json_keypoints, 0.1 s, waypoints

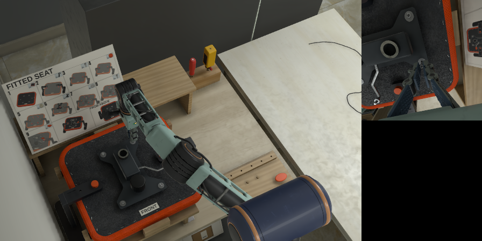R 619 206 296, 0 0 -100, 100 0 0, 9. Base. Camera -265 526 1865, 46 -27 -84, -47 -88 3
{"arm": {"points": [619.5, 206.0, 415.6, 604.3, 205.6, 295.7, 633.8, 205.7, 295.5]}, "base": [0.0, 0.0, 0.000]}

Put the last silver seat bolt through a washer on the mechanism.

{"arm": {"points": [618.9, 205.8, 406.2, 609.0, 206.0, 286.2, 629.0, 206.0, 286.2]}, "base": [-0.1, 0.1, 0.000]}
